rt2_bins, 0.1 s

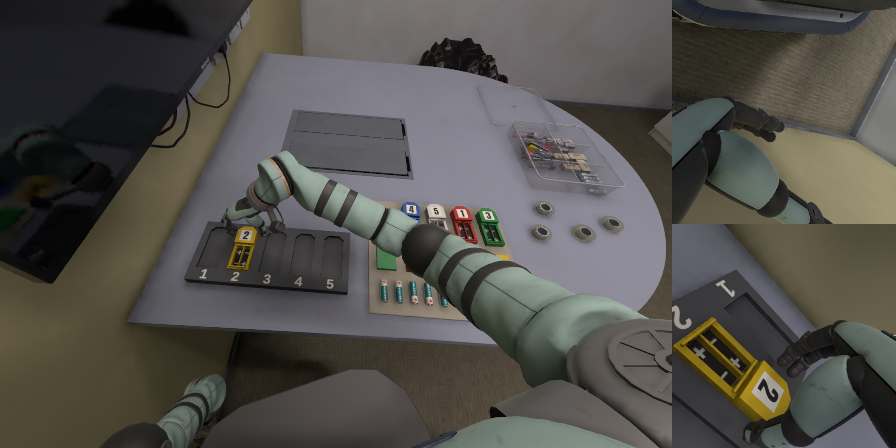R 529 49 806, 0 0 -100, 35 94 0, 54, tips 13 6 104, 18 73 105, 3 73 105. L 109 305 468, -80 60 -5, 9 20 98, 81, tips 13 10 103, 18 -89 104, 3 -90 105. Base. Head -17 46. Camera 152 -23 1326, 54 -21 -81, -29 -96 5

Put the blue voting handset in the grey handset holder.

0 127 112 129 128 128 128 83 128 128 128 128 128 128 128 128 128 128 128 128 128 128 128 0 128 128 128 128 128 128 128 128 128 128 128 128 128 128
